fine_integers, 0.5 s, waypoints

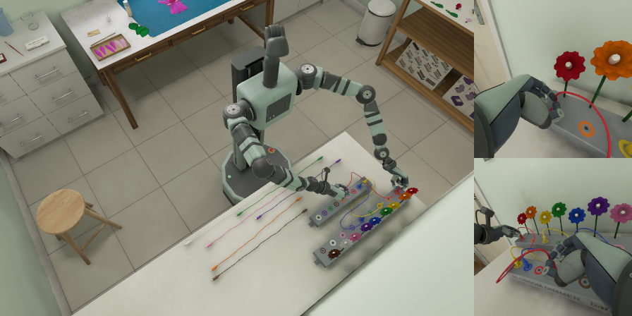R 581 83 105, 0 86 -51, 100 0 2, 0, tips 14 30 91, 16 45 92, 6 37 57, -9 35 50. L 727 307 65, 61 -48 -63, -63 -77 -2, 0, tips 15 -30 91, 16 -45 92, 6 -37 56, -9 -35 49. Base. Camera 859 -705 1570, -43 27 -86, 57 82 -3
58133,8257,10471,-15807,-16017,-9218,0,1449,3038,9082,1568,4466,9202,567,3711,5657,-854,3459,4980,72694,30748,6505,24559,-8894,11856,0,1455,-3032,9076,1600,-4537,9207,568,-3743,5574,-885,-3524,4943,0,0,0

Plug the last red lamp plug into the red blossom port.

58163,8271,10456,-15811,-16015,-9214,50,1508,3410,8920,1668,4144,9028,563,3714,5736,-855,3461,4971,72807,30853,6177,24566,-8889,11833,0,1518,-3839,8667,1734,-3835,8808,570,-3746,5280,-885,-3623,4726,-2,-15,-1
